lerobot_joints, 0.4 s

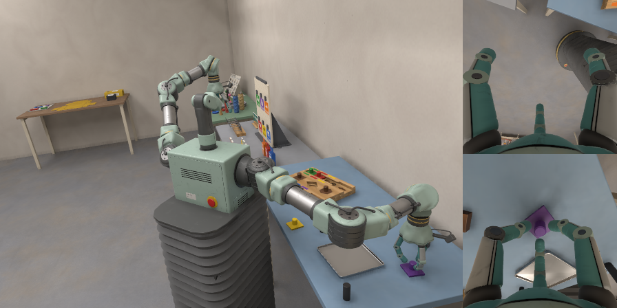R joints 103 117 -101 92 -132 111 -31, 145 -700 861, 0 0 -100, -87 49 0, 33, tips 0 -25 147, 21 12 147, -21 12 147. L joints 140 36 -122 68 -103 133 -113, 502 316 1216, 0 0 -100, 0 -100 0, 142, tips 0 82 147, 71 -41 147, -71 -41 147. Torso joints 310. Base. Camera -870 -787 1648, 74 56 -37, 57 -82 -11
{"right_j1.pos": 102.8, "right_j2.pos": 117.3, "right_j3.pos": -100.8, "right_j4.pos": 92.0, "right_j5.pos": -131.7, "right_j6.pos": 110.5, "right_j7.pos": -31.3, "right_grip.pos": 23, "right_thumb_x.pos": 0.0, "right_thumb_y.pos": -24.5, "right_thumb_z.pos": 146.8, "right_index_x.pos": 21.3, "right_index_y.pos": 12.2, "right_index_z.pos": 146.9, "right_middle_x.pos": -21.0, "right_middle_y.pos": 12.0, "right_middle_z.pos": 147.0, "left_j1.pos": 140.1, "left_j2.pos": 35.9, "left_j3.pos": -122.2, "left_j4.pos": 68.4, "left_j5.pos": -103.4, "left_j6.pos": 133.3, "left_j7.pos": -113.3, "left_grip.pos": 100, "left_thumb_x.pos": 0.0, "left_thumb_y.pos": 82.0, "left_thumb_z.pos": 146.6, "left_index_x.pos": 71.1, "left_index_y.pos": -41.1, "left_index_z.pos": 146.5, "left_middle_x.pos": -71.1, "left_middle_y.pos": -41.0, "left_middle_z.pos": 146.5, "t1.pos": 310.1, "forward.pos": 0.0, "left.pos": 0.0, "turn_left.pos": 0.0}

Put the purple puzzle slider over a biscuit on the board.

{"right_j1.pos": 103.5, "right_j2.pos": 117.5, "right_j3.pos": -102.5, "right_j4.pos": 92.0, "right_j5.pos": -131.4, "right_j6.pos": 109.0, "right_j7.pos": -30.5, "right_grip.pos": 4, "right_thumb_x.pos": 0.0, "right_thumb_y.pos": -16.2, "right_thumb_z.pos": 146.8, "right_index_x.pos": 13.2, "right_index_y.pos": 7.4, "right_index_z.pos": 147.0, "right_middle_x.pos": -13.1, "right_middle_y.pos": 7.3, "right_middle_z.pos": 147.0, "left_j1.pos": 140.1, "left_j2.pos": 36.0, "left_j3.pos": -122.2, "left_j4.pos": 68.4, "left_j5.pos": -103.4, "left_j6.pos": 133.3, "left_j7.pos": -113.3, "left_grip.pos": 100, "left_thumb_x.pos": 0.0, "left_thumb_y.pos": 82.0, "left_thumb_z.pos": 146.6, "left_index_x.pos": 71.1, "left_index_y.pos": -41.1, "left_index_z.pos": 146.5, "left_middle_x.pos": -71.1, "left_middle_y.pos": -41.0, "left_middle_z.pos": 146.5, "t1.pos": 310.1, "forward.pos": 0.1, "left.pos": 0.2, "turn_left.pos": 0.0}
